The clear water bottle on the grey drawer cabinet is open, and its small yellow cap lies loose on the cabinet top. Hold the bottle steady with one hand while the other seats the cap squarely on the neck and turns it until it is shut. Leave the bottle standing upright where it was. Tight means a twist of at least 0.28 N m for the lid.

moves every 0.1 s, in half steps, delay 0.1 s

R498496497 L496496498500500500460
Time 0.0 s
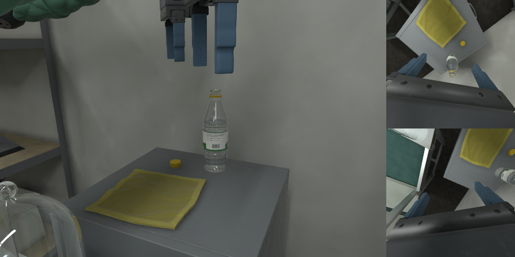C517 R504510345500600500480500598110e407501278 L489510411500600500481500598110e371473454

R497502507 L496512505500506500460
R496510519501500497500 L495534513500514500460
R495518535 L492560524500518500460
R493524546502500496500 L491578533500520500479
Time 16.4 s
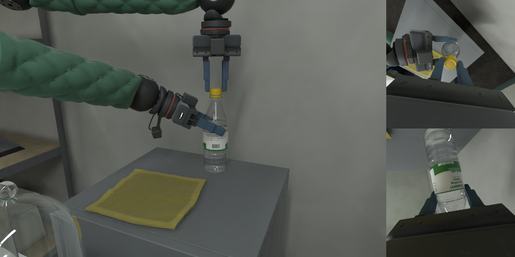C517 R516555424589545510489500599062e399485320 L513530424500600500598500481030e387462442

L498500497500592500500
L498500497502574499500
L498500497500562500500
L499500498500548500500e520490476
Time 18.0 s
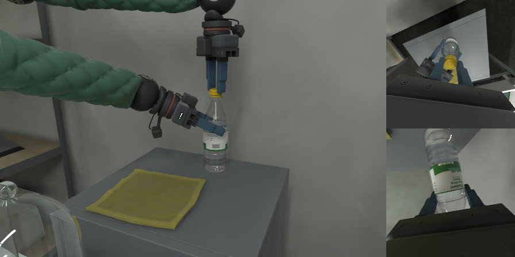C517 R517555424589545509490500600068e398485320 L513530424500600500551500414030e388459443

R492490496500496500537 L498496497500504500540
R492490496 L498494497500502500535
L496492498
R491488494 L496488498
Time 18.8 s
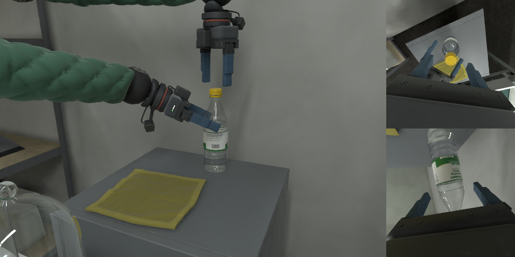C517 R509546423588546510489500599105e402492307 L513522424500600500549500413080e387456446

R433424490e508514463 L499416498
R444438492 L496434498
R468462495 L499460498
L499484498
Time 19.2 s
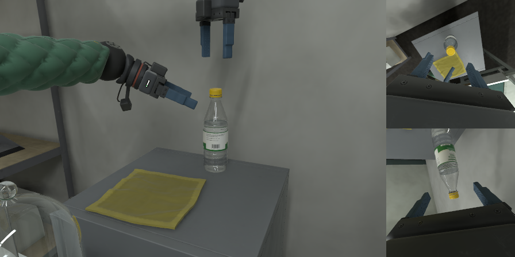C517 R497534422588546510488500599105e404496297 L513508424500600500549500413080e388450448

hold
L499498498
hold
hold
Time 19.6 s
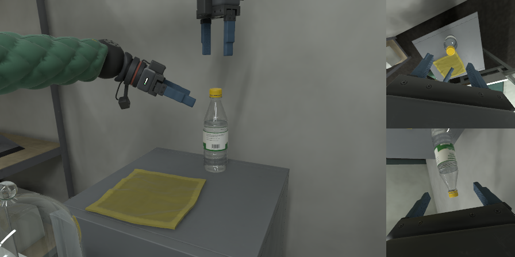C517 R498534422588546510489500599105e404496297 L514509424499600500549500413080e388450448

hold
hold
hold
hold
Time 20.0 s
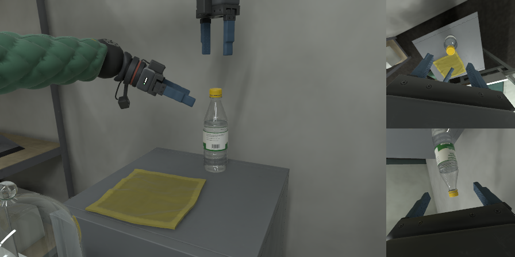C517 R498534422589545510489500599105e404496297 L513508424500600500549500413080e388450448

hold
hold
hold
hold
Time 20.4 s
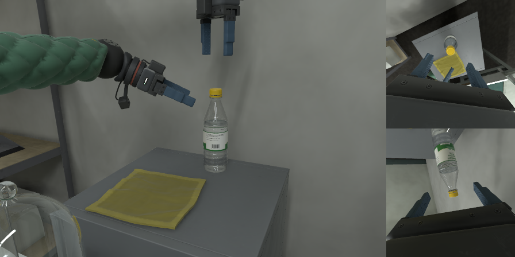C517 R498534422589545510489500599105e404496297 L514509424499600500549500413080e388450448

hold
hold
hold
hold
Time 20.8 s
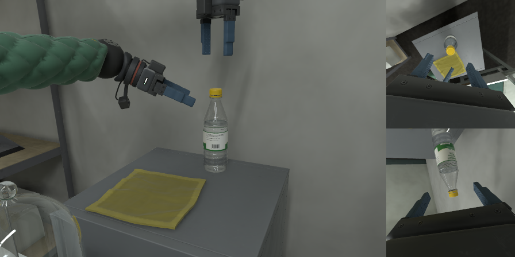C517 R498534422589545510489500599105e404496297 L513508424499600500549500413080e388450448

done
